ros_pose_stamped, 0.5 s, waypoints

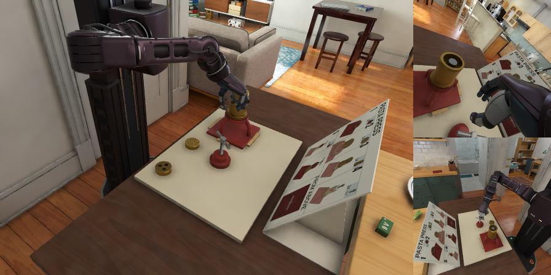R 465 -207 1031, 0 1 -100, 90 44 0, 31, tips 13 17 104, 20 61 106, 5 61 105, -8 34 54, -18 33 50. Base. Camera 620 -891 1449, -25 75 -61, 93 36 7
pose: {position: {x: 0.4649, y: -0.2068, z: 1.0310}, orientation: {x: -0.530, y: -0.848, z: -0.002, w: 0.004}}
gripper: {position: 0.0311}
thumb: {thumb_x: 0.0131, thumb_y: 0.0174, thumb_z: 0.1040}
index: {index_x: 0.0205, index_y: 0.0610, index_z: 0.1056}
middle: {middle_x: 0.0055, middle_y: 0.0612, middle_z: 0.1051}
ring: {ring_x: -0.0085, ring_y: 0.0345, ring_z: 0.0544}
little: {little_x: -0.0181, little_y: 0.0329, little_z: 0.0496}
base: {forward: 0.0000, left: 0.0000, turn_left: 0.000}

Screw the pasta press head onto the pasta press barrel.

pose: {position: {x: 0.4674, y: -0.2655, z: 0.9882}, orientation: {x: -0.382, y: -0.924, z: 0.001, w: 0.001}}
gripper: {position: 0.0314}
thumb: {thumb_x: 0.0130, thumb_y: 0.0175, thumb_z: 0.1041}
index: {index_x: 0.0204, index_y: 0.0610, index_z: 0.1056}
middle: {middle_x: 0.0054, middle_y: 0.0612, middle_z: 0.1051}
ring: {ring_x: -0.0085, ring_y: 0.0335, ring_z: 0.0556}
little: {little_x: -0.0179, little_y: 0.0330, little_z: 0.0498}
base: {forward: -0.0001, left: -0.0001, turn_left: 0.000}
